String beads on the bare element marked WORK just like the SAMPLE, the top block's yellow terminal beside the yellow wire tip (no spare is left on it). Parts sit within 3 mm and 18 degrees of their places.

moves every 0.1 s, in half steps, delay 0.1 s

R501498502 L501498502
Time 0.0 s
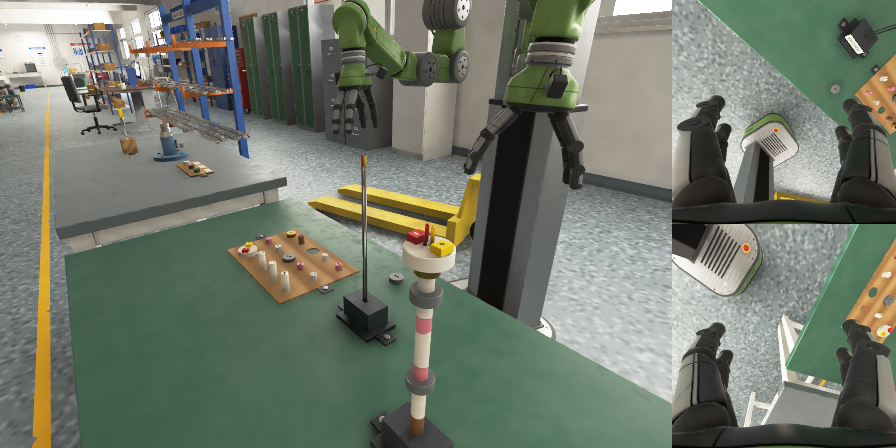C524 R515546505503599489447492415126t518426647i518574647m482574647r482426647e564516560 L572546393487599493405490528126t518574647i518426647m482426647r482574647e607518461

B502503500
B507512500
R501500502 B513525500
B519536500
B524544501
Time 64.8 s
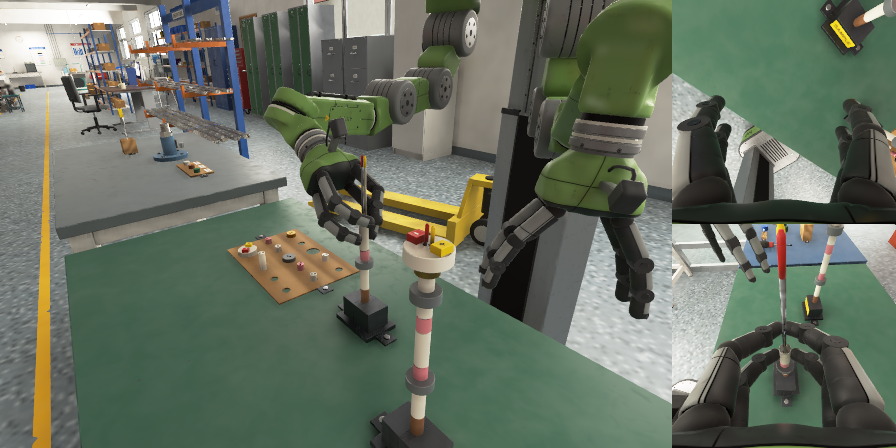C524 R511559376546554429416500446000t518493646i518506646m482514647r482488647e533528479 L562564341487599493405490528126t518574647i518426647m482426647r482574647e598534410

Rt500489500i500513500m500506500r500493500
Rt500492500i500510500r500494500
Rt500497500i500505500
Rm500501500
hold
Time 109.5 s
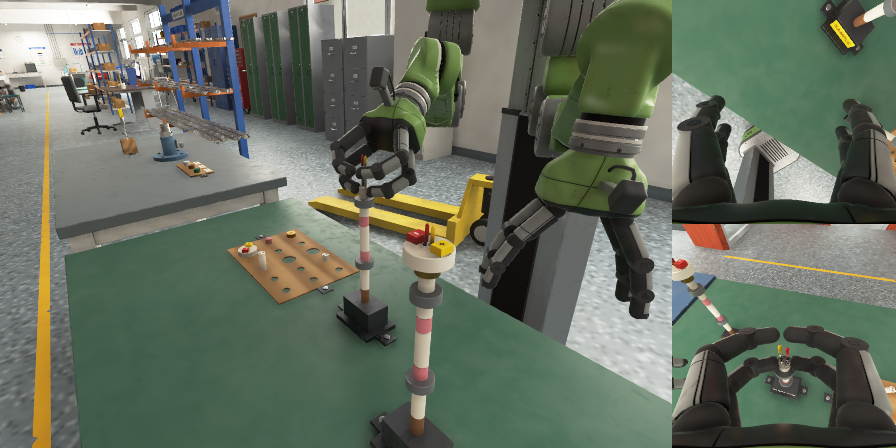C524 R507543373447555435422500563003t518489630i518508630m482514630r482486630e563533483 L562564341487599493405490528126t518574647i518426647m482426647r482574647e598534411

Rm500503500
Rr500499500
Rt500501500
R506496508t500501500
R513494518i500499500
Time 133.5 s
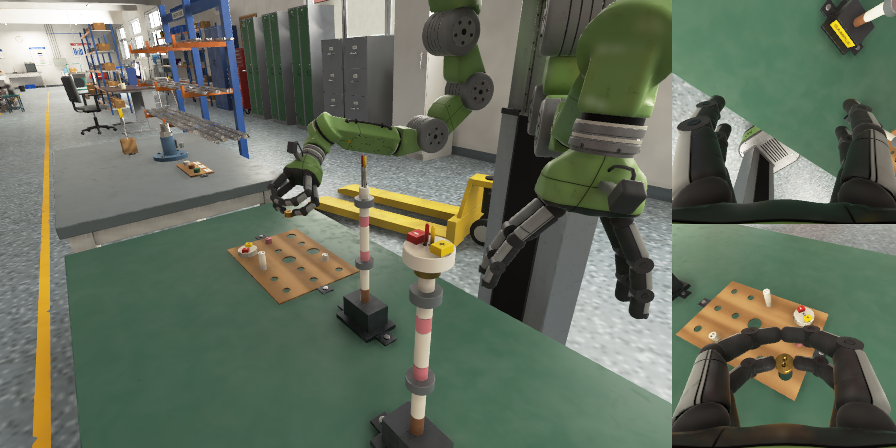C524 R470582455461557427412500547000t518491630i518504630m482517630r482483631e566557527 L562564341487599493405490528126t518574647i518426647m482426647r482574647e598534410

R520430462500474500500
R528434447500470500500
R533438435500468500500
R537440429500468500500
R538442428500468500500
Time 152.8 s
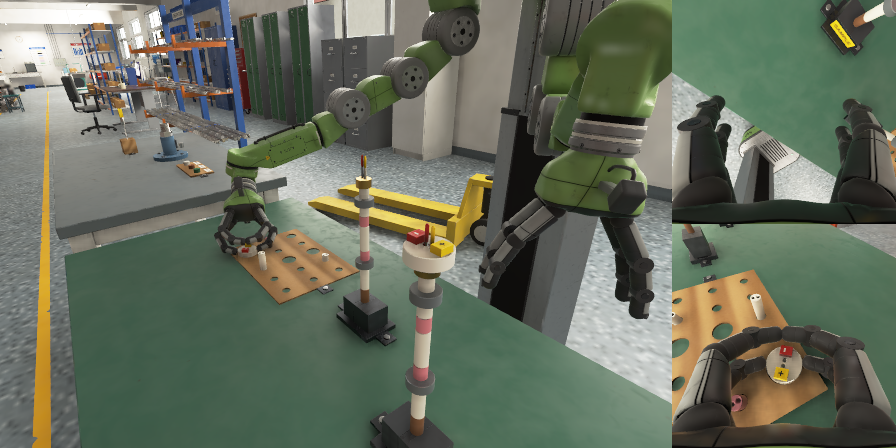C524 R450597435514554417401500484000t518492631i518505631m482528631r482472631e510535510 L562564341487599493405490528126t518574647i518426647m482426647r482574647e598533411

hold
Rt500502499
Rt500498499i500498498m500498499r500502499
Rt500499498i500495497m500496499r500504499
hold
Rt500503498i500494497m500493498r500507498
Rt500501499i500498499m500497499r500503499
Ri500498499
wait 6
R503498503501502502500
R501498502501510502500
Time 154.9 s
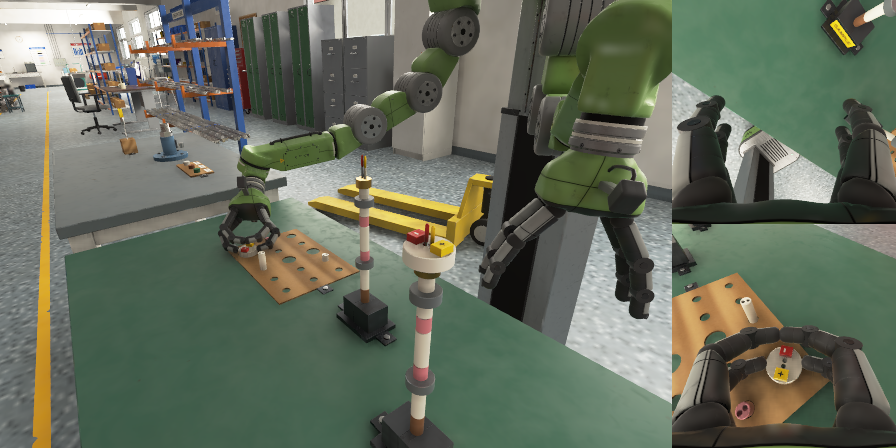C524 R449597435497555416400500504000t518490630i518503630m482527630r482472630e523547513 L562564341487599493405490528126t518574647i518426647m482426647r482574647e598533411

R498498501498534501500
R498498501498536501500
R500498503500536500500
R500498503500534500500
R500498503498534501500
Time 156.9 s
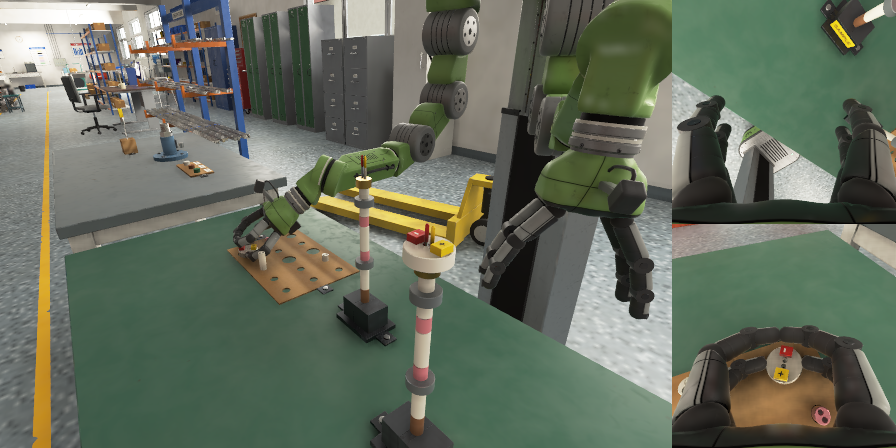C524 R445597438418554480476500597000t518490630i518503630m482527630r482472630e552558505 L562564341487599493405490528126t518574647i518426647m482426647r482574647e598533411

R501498504500508500500t500492502i500511502m500501500r500499500
Rt500482502i500524502m500504501r500496501
R501498502t500480503i500528502m500505502r500495502
Rt500486500m500505501r500496501
hold
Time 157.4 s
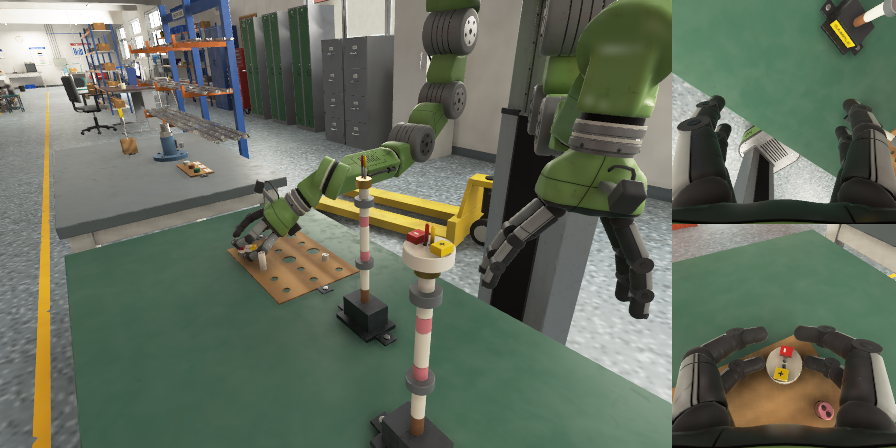C524 R445597439417554486484500599034t518473632i518523632m482530631r482469632e551558503 L562564341487599493405490528126t518574647i518426647m482426647r482574647e598533411

Rm500501500
hold
hold
R501498502500492500500
R501496502500484500500
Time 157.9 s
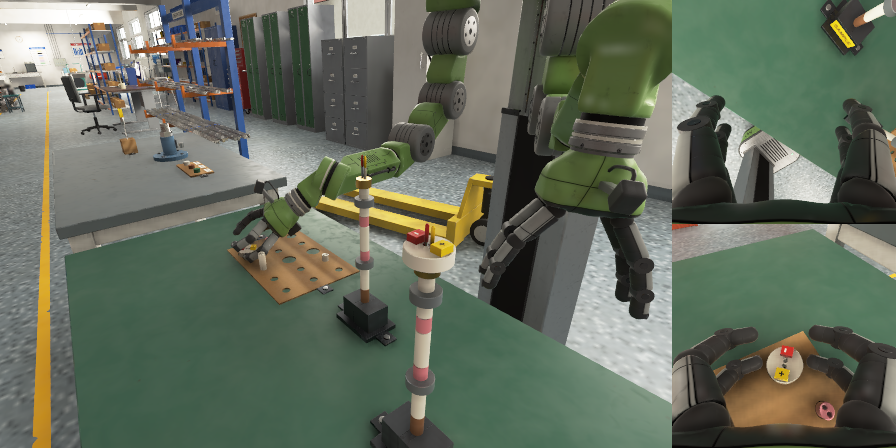C524 R445597439417554486484500599051t518467632i518533632m482533632r482467632e551558503 L562564341487599493405490528126t518574647i518426647m482426647r482574647e598533411

R501496502500474500500
R503498500500468500500
R504498502500464500500
R503498500500464500500
R503498500498464501500
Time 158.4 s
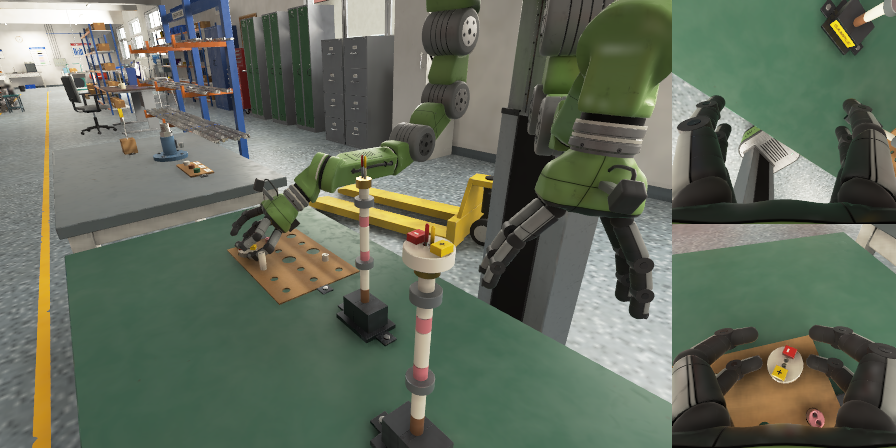C524 R446597438423555467460500592051t518467632i518533632m482533632r482467632e552559509 L562564341487599493405490528126t518574647i518426647m482426647r482574647e598533411

R503498500498464501500
R501498502500464500500
R501498502500464500500
R503498500500464500500
R503500500499464498500
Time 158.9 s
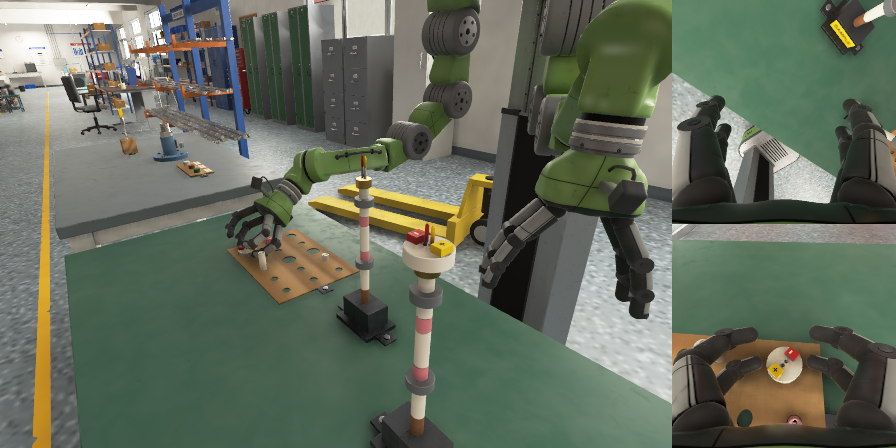C524 R446597437438554444433499574051t518467632i518533632m482533632r482467632e551559514 L562564341487599493405490528126t518574647i518426647m482426647r482574647e598533411

R503498500499462498500
R503496500500462500500
R503498500498462501500
R504500502500464500500
R504498502500464500500
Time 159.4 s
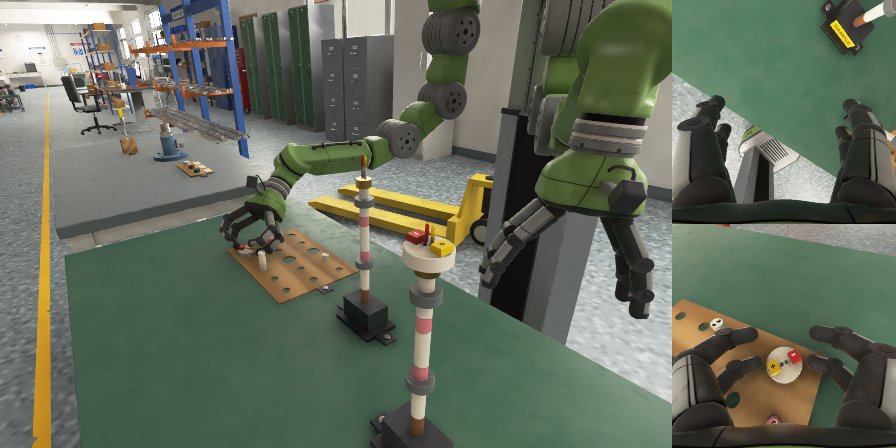C524 R448597436460554426412500547051t518467632i518533632m482533632r482467632e542557515 L562564341487599493405490528126t518574647i518426647m482426647r482574647e598533411

R504498502499464498500
R503498500499464498500
R503498500500464500500
R504500502500464500500
R503502503502466499500
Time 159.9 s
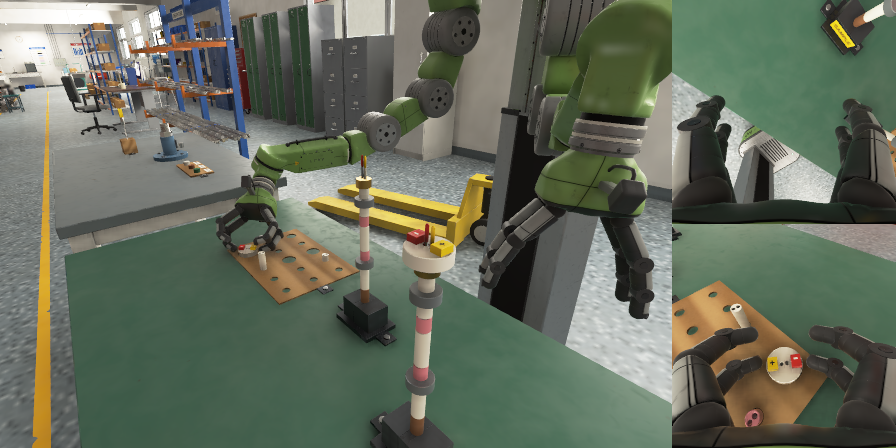C524 R449597435487554417401500515051t518467632i518533632m482533632r482467632e529551514 L562564341487599493405490528126t518574647i518426647m482426647r482574647e598533411

R503500503502472499500
R504498502500480500500
R505498503500488500500
hold
hold
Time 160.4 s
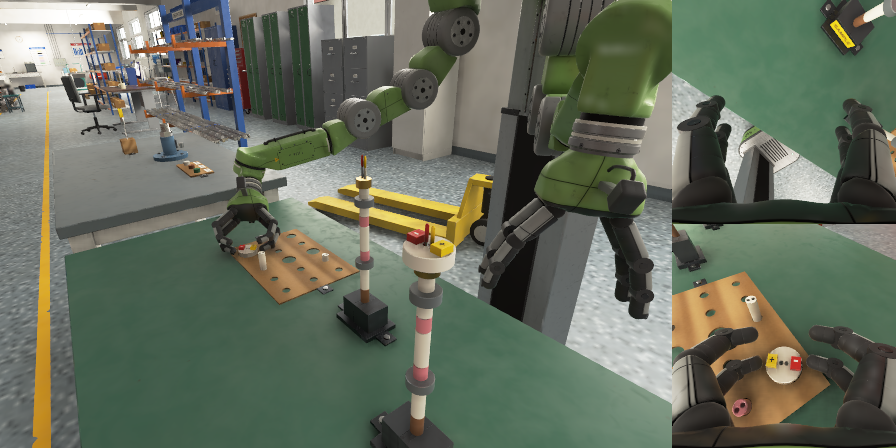C524 R450597435506554416400500493051t518467632i518533632m482533632r482467632e517541511 L562564341487599493405490528126t518574647i518426647m482426647r482574647e598533411

R501498502t500503499i500497499m500497499r500503499
Rt500505499i500495499m500495499r500505499
Ri500495499
Rm500496499r500505499
Rt500506500i500494500m500495500r500505500
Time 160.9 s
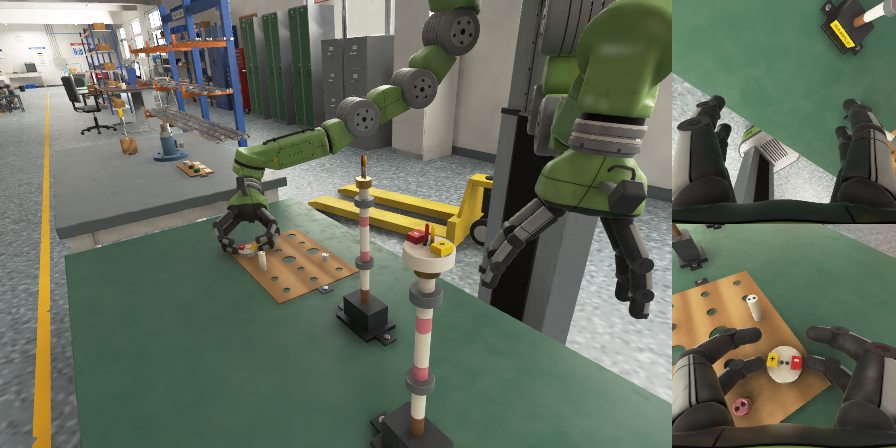C524 R450597435507554416400500492042t518471631i518529631m482529631r482471631e516541511 L562564341487599493405490528126t518574647i518426647m482426647r482574647e598533411

Rm500498500r500501500
Ri500495500m500500499
Ri500494499m500500499r500500499
Rt500501500i500494500
Rt500502500i500495500
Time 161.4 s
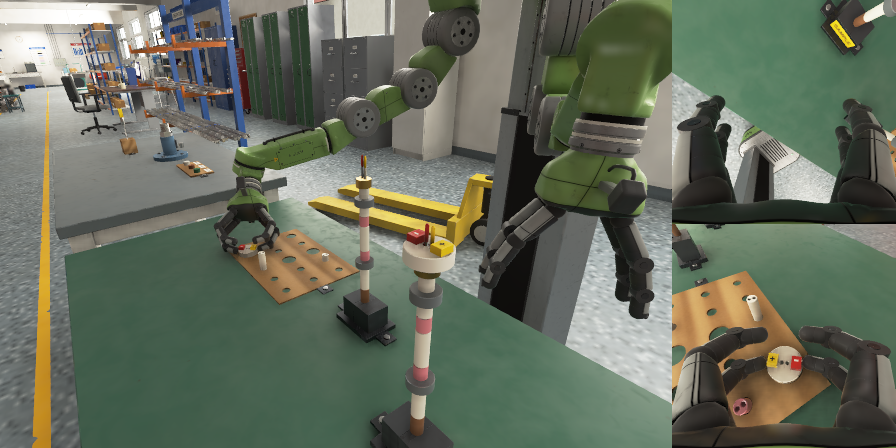C524 R450597435506554416400500492029t518477631i518522631m482528631r482472631e516541511 L562564341487599493405490528126t518574647i518426647m482426647r482574647e598533411

Rt500502500i500495500
Rt500502500i500495500
Rt500502500i500495500
Rt500502500i500495500
Rt500502500i500495500
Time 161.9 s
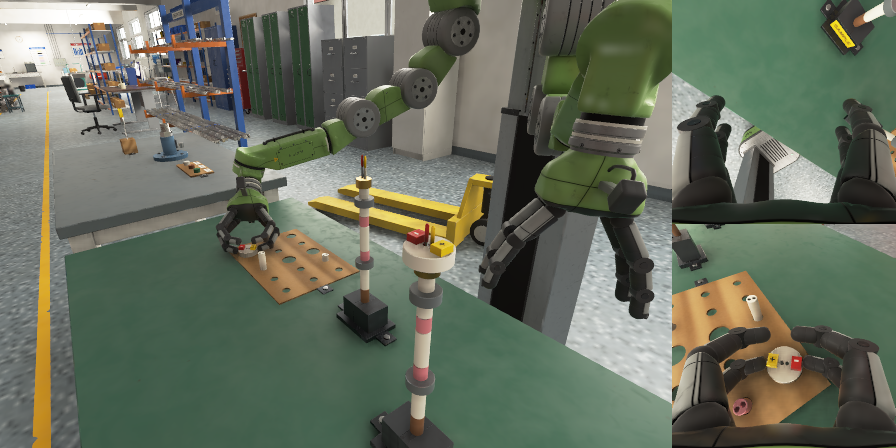C524 R450597435506554416400500492019t518480631i518514631m482528631r482472630e516541511 L562564341487599493405490528126t518574647i518426647m482426647r482574647e598533411

Rt500502500i500495500
Rt500502500i500495500
Rt500502500i500495500
Rt500502500i500496500
Rt500503500
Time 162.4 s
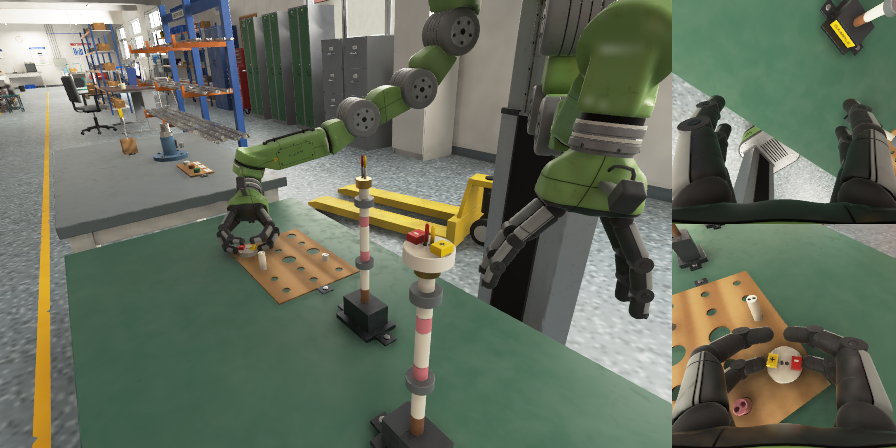C524 R450597435506554416400500492008t518483631i518507631m482528631r482472630e516541511 L562564341487599493405490528126t518574647i518426647m482426647r482574647e598533411

hold
Rt500502500
Rt500502500
Rt500502500
Rt500502500
Rt500502500
Rt500502500
Rt500502500
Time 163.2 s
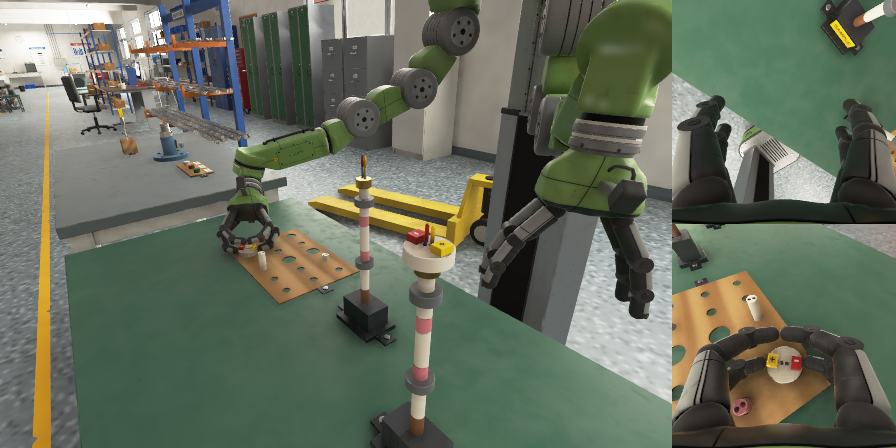C524 R450597435506554416400500492000t518489631i518504631m482528631r482472630e516541511 L562564341487599493405490528126t518574647i518426647m482426647r482574647e598533411

Rt500502500
Rt500502500
hold
Rt500502499
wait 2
Rt500499500
Rt500499499i500496498m500496499r500503499
Rt500502497i500492495m500492497r500507497
Rt500505496i500489493m500489496r500511496
Rt500503497i500493495m500492497r500508497
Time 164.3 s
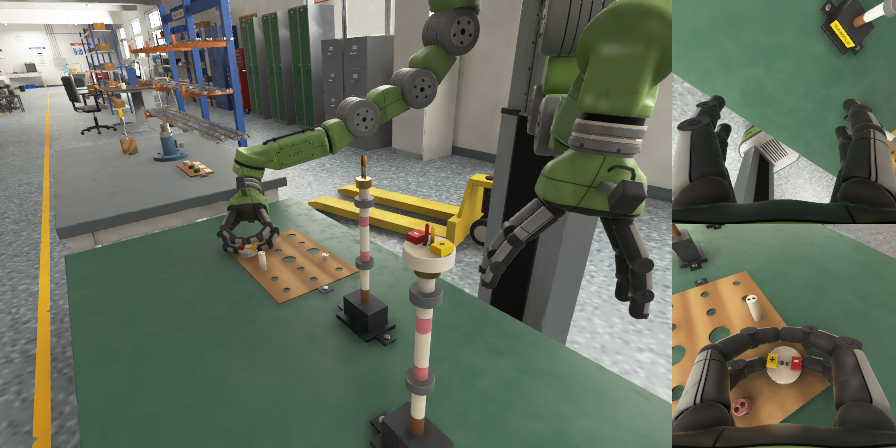C524 R450597435506554416400500492000t518490630i518502630m482527630r482473630e516541511 L562564341487599493405490528126t518574647i518426647m482426647r482574647e598533411

Rt500499500i500499499m500498500r500502500
hold
hold
Rm500497499
Rt500501500
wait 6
R503494503
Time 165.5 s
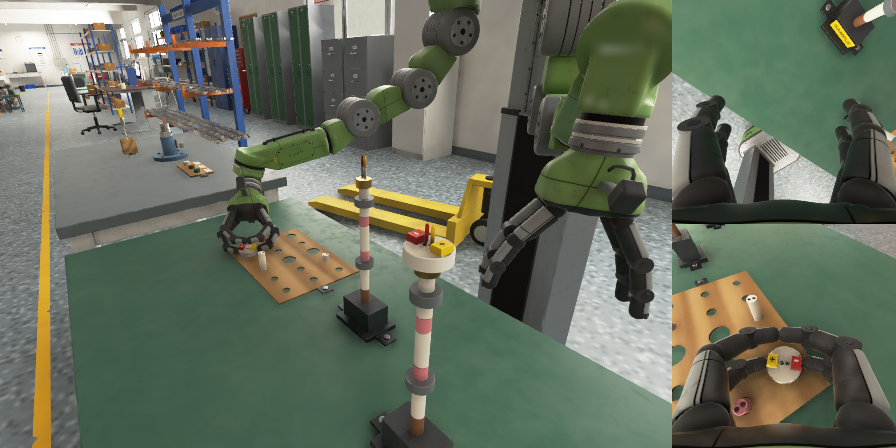C524 R450597435506554416400500492000t518489630i518502630m482527631r482473630e516541511 L562564341487599493405490528126t518574647i518426647m482426647r482574647e598533411

R503484503
R501472502
R503454500500504500500
R507438496500510500500
R520428486500514500500
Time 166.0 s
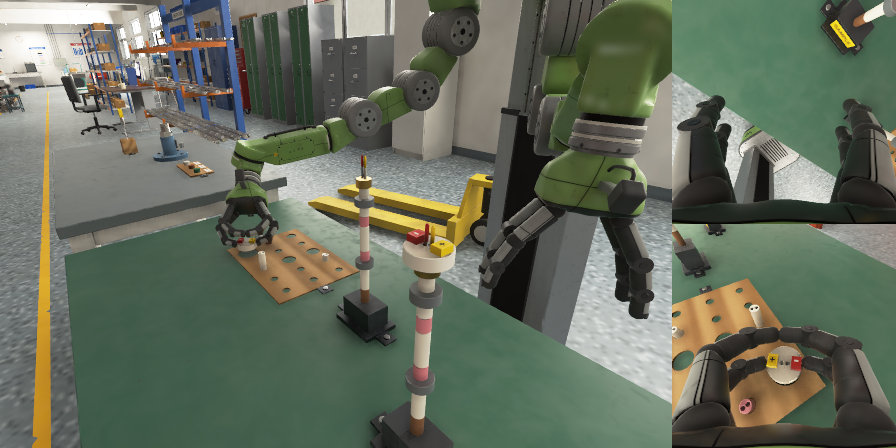C524 R450591435505554416400500494000t518489630i518502630m482527631r482473630e519542512 L562564341487599493405490528126t518574647i518426647m482426647r482574647e598533411

R532422473500518500500
R543426458500520500500
R549430450497522500500
R552432447497522500500
R554434446500522500500
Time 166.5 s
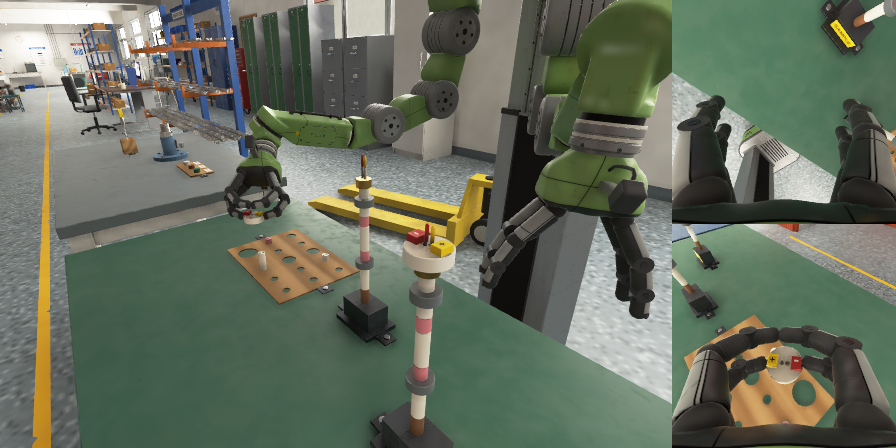C524 R458572426490554417401500512000t518489630i518502630m482527631r482473630e534546511 L562564341487599493405490528126t518574647i518426647m482426647r482574647e598533411

R554434446500522500500
R554434446497522500500
R554436446498522501500
R554434446500522500500
R555434445500522500500
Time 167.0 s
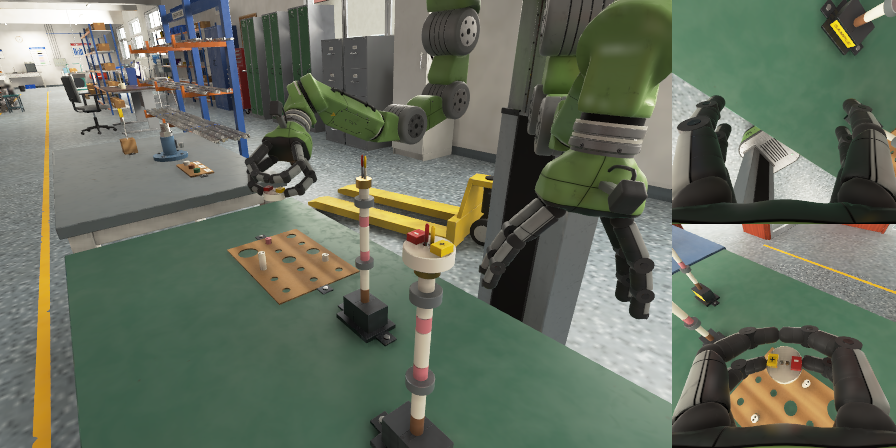C524 R472555411472554420405500533000t518489630i518502630m482527631r482473630e547546506 L562564341487599493405490528126t518574647i518426647m482426647r482574647e598533411

R555436445500522500500
R554434446500522500500
R555432448500522500500
R555436448500522500500e520470449
R555436445500522500500e519468442
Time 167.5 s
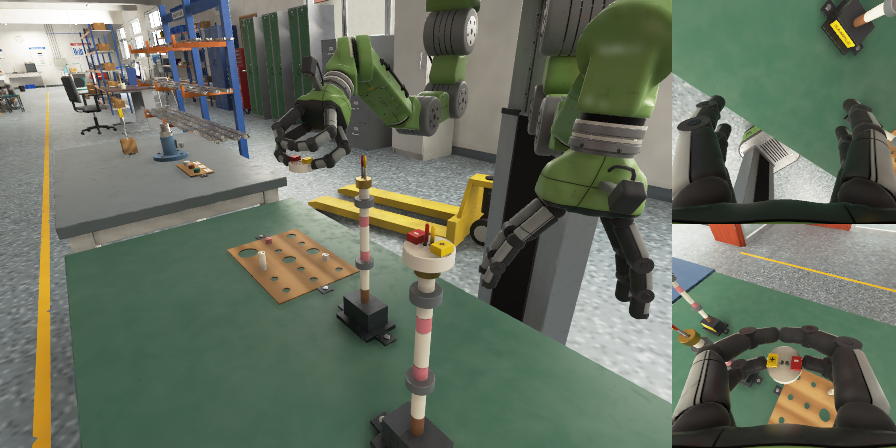C524 R486537396456554428414500552000t518489630i518502630m482527631r482473630e553539496 L562564341487599493405490528126t518574647i518426647m482426647r482574647e598533411

R557438443500524500500
R558444442500524500500
R558460442498520501500
R555476448498518501500
R541500462500514500500
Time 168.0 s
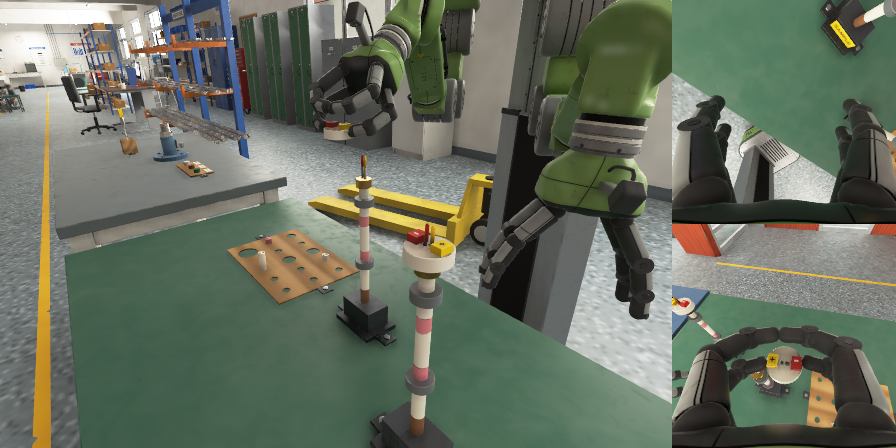C524 R500523380442554439427500568000t518489630i518502630m482527631r482473630e560529480 L562564341487599493405490528126t518574647i518426647m482426647r482574647e598533411

R529516475499508498500
R515520490
R504512499
hold
R501500504
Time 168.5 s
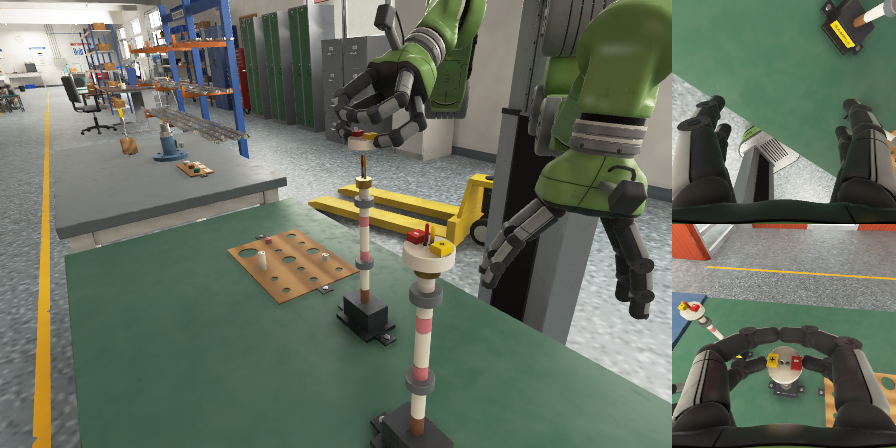C524 R507526373438554443432500574000t518489630i518502630m482527631r482473630e564527476 L562564341487599493405490528126t518574647i518426647m482426647r482574647e598533411

hold
hold
hold
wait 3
R501502502
R501506502
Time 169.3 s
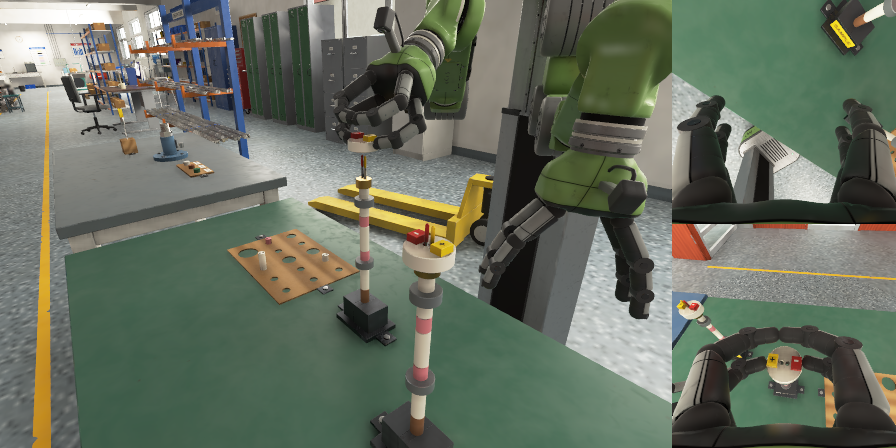C524 R507526373438554443432500573000t518489630i518502630m482527631r482473630e564527476 L562564341487599493405490528126t518574647i518426647m482426647r482574647e598533411

R503508503
R501508504
R501508504
R501510504
R503524503
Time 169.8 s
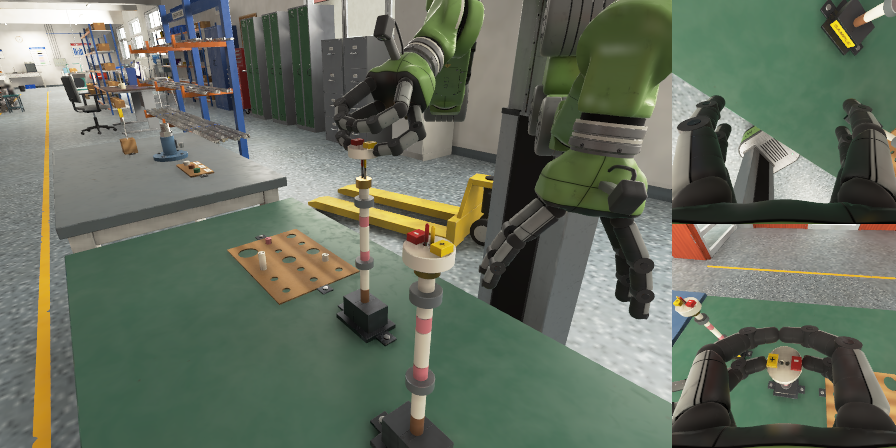C524 R507528373438554443432500573000t518489630i518502630m482527631r482473630e564528476 L562564341487599493405490528126t518574647i518426647m482426647r482574647e598533411

R501534502
R501528502
R501514504
R501506504
R503504503
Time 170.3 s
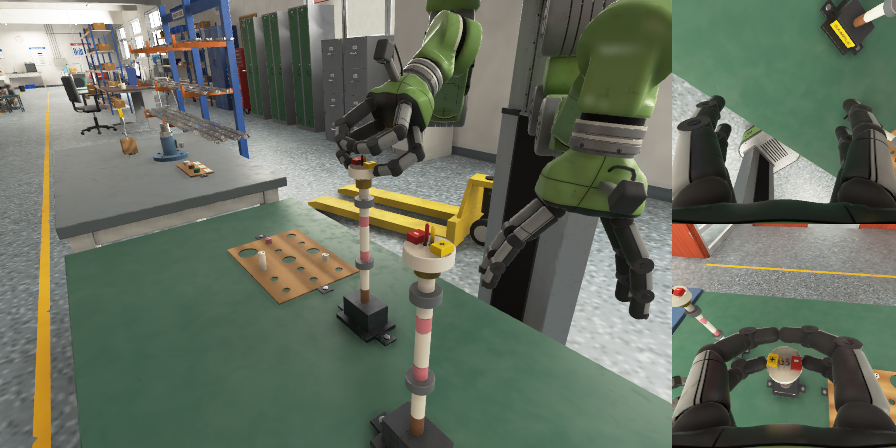C524 R507535373438554443432500573000t518489630i518502630m482527631r482473630e564532478 L562564341487599493405490528126t518574647i518426647m482426647r482574647e598533411

hold
hold
R500498503
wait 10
Rt500496501i500505501m500499500r500501500
Rt500487503i500519503m500502501r500497501
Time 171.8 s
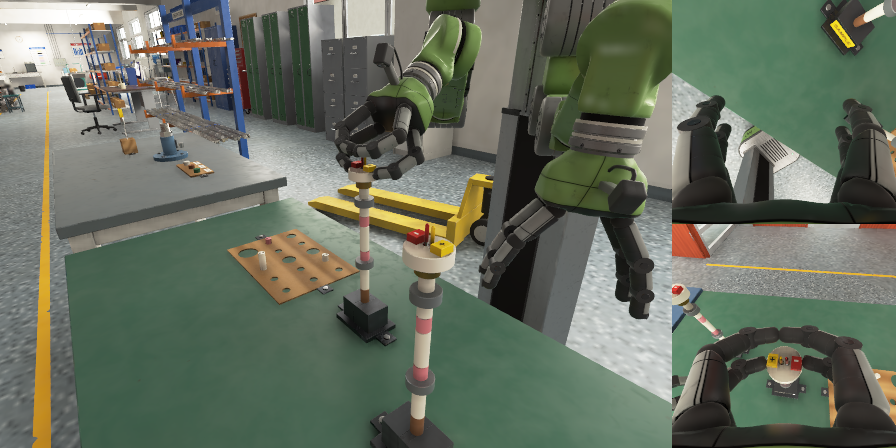C524 R507536373438554443432500573000t518489630i518502630m482527631r482473630e564532478 L562564341487599493405490528126t518574647i518426647m482426647r482574647e598533411

Rt500480502i500528502m500505501r500495501
Rt500483501i500524501m500505501r500495501
R501498504
hold
hold
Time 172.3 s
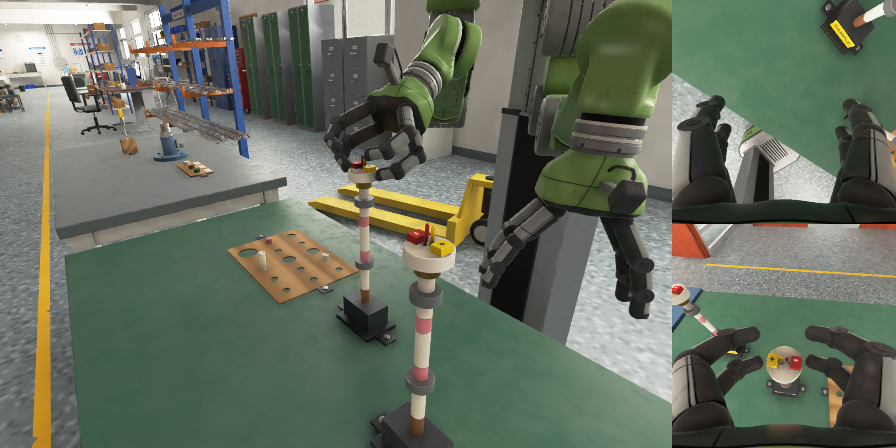C524 R507536374438554443432500573047t518468633i518530632m482532632r482468632e564532478 L562564341487599493405490528126t518574647i518426647m482426647r482574647e598533411

Ri500501500
hold
hold
R505488506
R509474511
R515458514
